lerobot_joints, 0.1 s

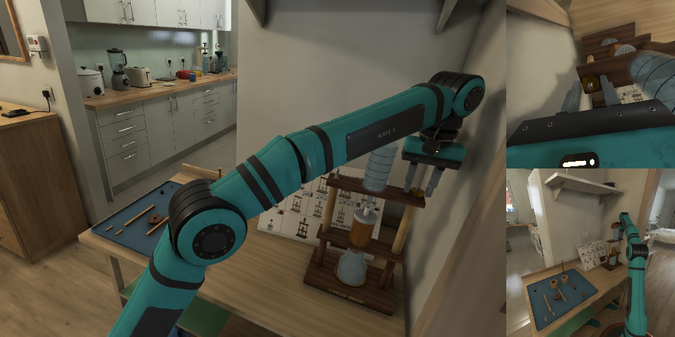R joints 69 23 50 0 107 -44, 349 -740 361, 0 0 -100, 42 91 0, 35. Base. Camera -217 -338 676, 90 -1 -44, 1 -100 4
{"j1.pos": 68.7, "j2.pos": 23.5, "j3.pos": 49.7, "j4.pos": -0.1, "j5.pos": 106.7, "j6.pos": -43.9, "grip.pos": 32, "forward.pos": 0.0, "left.pos": 0.0, "turn_left.pos": 0.0}

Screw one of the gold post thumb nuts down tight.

{"j1.pos": 68.7, "j2.pos": 23.5, "j3.pos": 49.6, "j4.pos": -0.1, "j5.pos": 106.8, "j6.pos": -43.9, "grip.pos": 36, "forward.pos": 0.0, "left.pos": 0.2, "turn_left.pos": 0.0}
